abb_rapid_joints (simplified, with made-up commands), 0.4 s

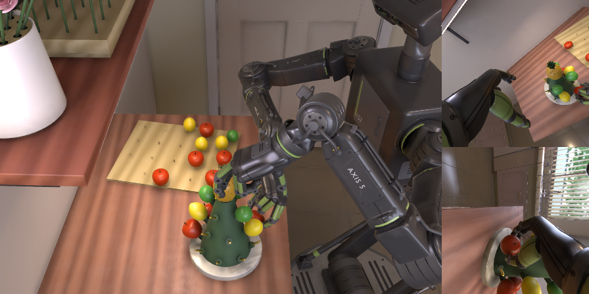R joints 69 22 -86 115 46 -45 -26, 415 113 72, 63 24 -73, -36 93 0, 41, tips 15 14 124, 24 71 126, 6 68 126, -10 43 56, -22 42 51. L joints 102 57 -57 99 87 -99 26, 471 281 362, 0 0 -100, -96 26 0, 96, tips 15 11 123, 24 -105 124, 6 -105 125, -10 -40 66, -21 -39 60. Torso joints 405. Base. Camera 623 878 1015, -11 -74 -66, -99 17 -2
T_ROB_R: MoveAbsJ [69.5,22.4,-85.5,114.8,46.3,-45.4,-25.8], v10, fine, tool0;
T_ROB_R: g_MoveTo 41.1;
T_ROB_R: Set_thumb [14.9,13.7,124.2];
T_ROB_R: Set_index [24.2,71.1,125.6];
T_ROB_R: Set_middle [6.1,68.5,125.7];
T_ROB_R: Set_ring [-9.9,42.9,55.9];
T_ROB_R: Set_little [-21.9,41.9,50.7];
T_ROB_L: MoveAbsJ [102.0,57.2,-56.8,99.4,86.5,-98.8,26.2], v10, fine, tool0;
T_ROB_L: g_MoveTo 96.0;
T_ROB_L: Set_thumb [15.0,11.3,123.0];
T_ROB_L: Set_index [23.9,-105.4,124.4];
T_ROB_L: Set_middle [5.9,-105.4,125.3];
T_ROB_L: Set_ring [-10.2,-40.1,66.4];
T_ROB_L: Set_little [-21.4,-38.8,59.6];
Set_torso [405.4];
Set_base [0.0,0.0,0.0];

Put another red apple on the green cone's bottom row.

T_ROB_R: MoveAbsJ [70.0,23.1,-84.8,117.2,46.3,-47.0,-24.5], v40, fine, tool0;
T_ROB_R: g_MoveTo 62.1;
T_ROB_R: Set_thumb [14.8,7.9,124.1];
T_ROB_R: Set_index [24.3,83.5,125.4];
T_ROB_R: Set_middle [6.1,83.2,125.5];
T_ROB_R: Set_ring [-9.9,41.9,60.0];
T_ROB_R: Set_little [-21.9,40.9,53.8];
T_ROB_L: MoveAbsJ [102.1,57.2,-56.8,99.5,86.6,-98.9,26.3], v10, fine, tool0;
T_ROB_L: Set_thumb [15.0,12.0,123.1];
T_ROB_L: Set_index [23.6,-105.5,124.3];
T_ROB_L: Set_middle [5.9,-105.2,125.3];
T_ROB_L: Set_ring [-10.2,-40.2,66.3];
T_ROB_L: Set_little [-21.0,-38.8,59.9];
Set_base [0.0,0.1,0.0];
